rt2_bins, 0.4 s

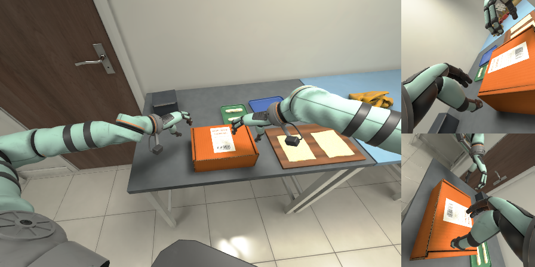R 505 24 949, 8 10 -99, 9 99 11, 61, tips 13 3 105, 18 77 105, 3 76 105. L 487 238 932, 38 -18 -91, -82 39 -42, 40, tips 13 -13 105, 18 -65 105, 4 -66 106. Base. Head 20 42. Camera 140 30 1360, 60 25 -76, 34 -94 -4

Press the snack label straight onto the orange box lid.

0 149 56 146 159 135 104 58 128 128 128 128 128 128 128 128 128 128 128 128 128 128 128 130 128 128 128 128 128 128 128 128 128 128 128 128 128 128
